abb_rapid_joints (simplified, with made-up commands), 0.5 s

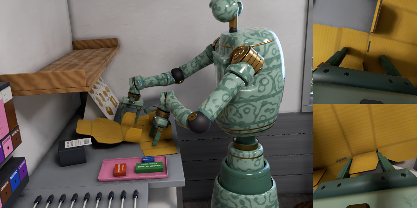R joints 61 21 -58 76 74 -98 -25, 601 -144 44, 29 4 -96, 94 14 29, 70. L joints 50 22 -70 105 63 -115 116, 469 78 18, 40 6 -91, 15 -99 0, 100. Torso joints 335. Base. Camera 422 1560 648, 1 -96 -29, -100 1 -6
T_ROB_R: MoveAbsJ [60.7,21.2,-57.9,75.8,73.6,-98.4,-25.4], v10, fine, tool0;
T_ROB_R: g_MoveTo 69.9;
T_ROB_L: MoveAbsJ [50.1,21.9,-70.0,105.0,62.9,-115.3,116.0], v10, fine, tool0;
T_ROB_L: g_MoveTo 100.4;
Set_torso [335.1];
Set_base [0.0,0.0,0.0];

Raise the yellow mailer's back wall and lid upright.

T_ROB_R: MoveAbsJ [53.9,28.4,-58.4,91.4,58.7,-87.7,-22.0], v150, fine, tool0;
T_ROB_R: g_MoveTo 84.8;
T_ROB_L: MoveAbsJ [49.4,22.4,-70.9,104.4,60.5,-112.5,114.7], v20, fine, tool0;
T_ROB_L: g_MoveTo 100.5;
